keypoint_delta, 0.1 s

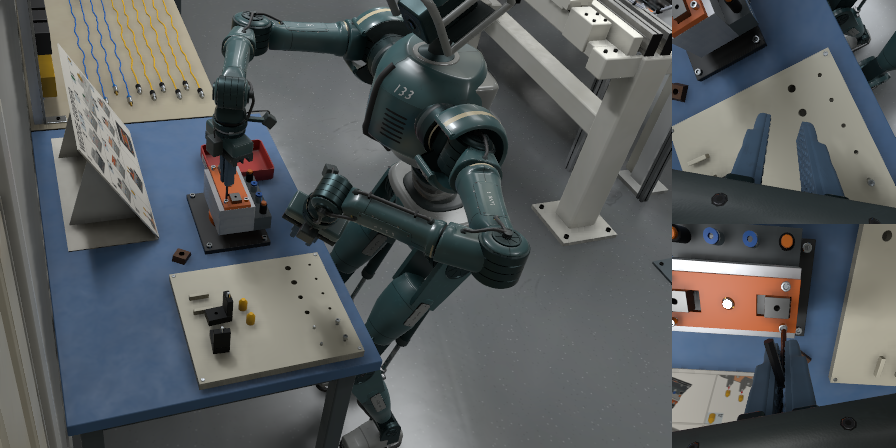R -96 995 1275, 1 100 0, 61 0 -80, 5. L 70 999 1123, -17 88 45, 91 31 -26, 24. Base. Camera 1155, 9 65 76, 99 -13 0

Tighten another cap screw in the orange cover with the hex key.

R500500500497500489503500512 L500500500 B500500500
